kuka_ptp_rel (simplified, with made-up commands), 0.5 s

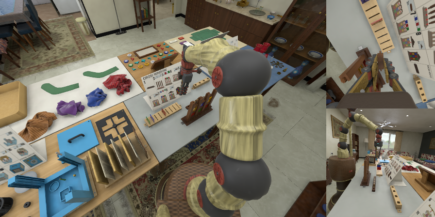R joints -6 14 26 82 1 60 -97, 604 66 244, 0 1 -100, 98 22 0, 15. Torso joints 192. Base. Camera 5 193 877, 58 1 -81, 1 -100 0

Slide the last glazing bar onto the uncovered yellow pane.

PTP_REL {A1 12.08, A2 0.04, A3 -2.42, A4 -2.37, A5 0.11, A6 4.91, A7 -24.87}
GRIP(0.0)
